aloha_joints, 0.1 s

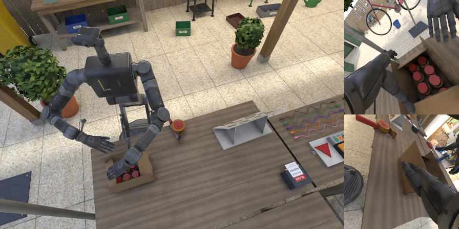R joints 32 50 -41 118 75 -68 -25, 368 -143 148, 1 3 -100, 30 95 3, 30, tips 55 104 74, 27 143 97, 4 153 101, -18 145 97, -39 120 88. L joints 67 15 -48 61 78 -80 -43, 577 42 228, 0 0 -100, -22 98 0, 96, tips 16 36 107, 21 -130 107, 4 -130 108, -13 -131 104, -31 -125 83. Torso joints 378. Base. Camera 905 351 1281, -54 1 -84, 10 99 -5
[1.172, 0.256, -0.836, 1.070, 1.355, -1.400, -0.759, 1.00, 0.016, 0.036, 0.107, 0.021, -0.130, 0.107, 0.004, -0.130, 0.108, -0.013, -0.131, 0.104, -0.031, -0.125, 0.083, 0.558, 0.866, -0.712, 2.060, 1.313, -1.190, -0.437, 0.31, 0.055, 0.104, 0.074, 0.027, 0.143, 0.097, 0.004, 0.153, 0.101, -0.018, 0.145, 0.097, -0.039, 0.120, 0.088, 0.378, 0.000, 0.000, 0.000]

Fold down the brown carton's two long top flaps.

[1.145, 0.255, -0.845, 1.058, 1.349, -1.371, -0.782, 1.00, 0.015, 0.036, 0.106, 0.021, -0.130, 0.107, 0.004, -0.130, 0.108, -0.013, -0.132, 0.104, -0.031, -0.125, 0.083, 0.558, 0.866, -0.712, 2.059, 1.313, -1.190, -0.438, 0.31, 0.055, 0.104, 0.074, 0.027, 0.143, 0.097, 0.004, 0.154, 0.101, -0.018, 0.145, 0.097, -0.040, 0.123, 0.085, 0.378, 0.000, 0.000, 0.000]
